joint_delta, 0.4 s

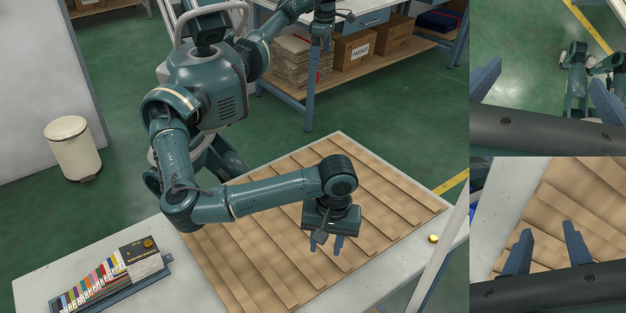R joints 87 51 -70 80 -95 107 -77, 522 -338 910, -1 -1 -100, -96 -27 1, 38. L joints 171 83 -133 125 -61 115 -135, 273 359 1014, 1 1 -100, 1 -100 -1, 110. Torso joints 262. Base. Camera 615 -836 1570, -40 66 -63, 88 48 -6

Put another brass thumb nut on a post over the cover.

R511365465310459451061500
